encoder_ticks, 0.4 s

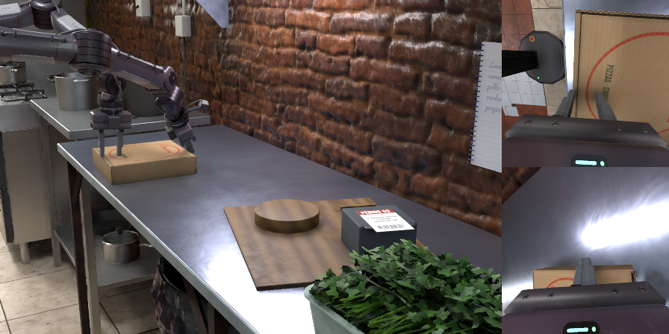R joints 84 18 -108 57 -35 4 -37, 711 -48 60, 43 37 -83, -5 -90 -43, 0. L joints 101 4 -120 82 -64 19 75, 476 -2 70, -8 1 -100, 100 -6 -8, 40. Torso joints 807. Base. Camera 6 -1758 519, 45 85 -27, 88 -47 -1
3008,2254,814,2701,1645,2099,1628,0,3197,2095,684,2983,1321,2261,2903,40,807,0,0,2048

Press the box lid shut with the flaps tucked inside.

3029,2269,822,2730,1625,2097,1634,0,3212,2102,695,2996,1309,2267,2906,30,807,0,0,2048
